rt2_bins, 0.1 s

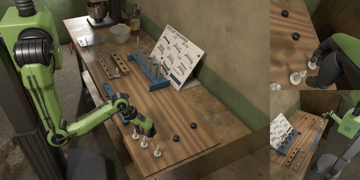R 461 -270 128, 0 0 -100, 91 -41 0, 33, tips 15 23 125, 24 71 125, 7 71 125, -10 40 66. Base. Camera 289 -889 969, 15 73 -66, 98 -20 0

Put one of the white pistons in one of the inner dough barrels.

0 129 128 119 128 128 131 165 128 128 128 128 128 128 128 128 128 128 128 128 128 128 128
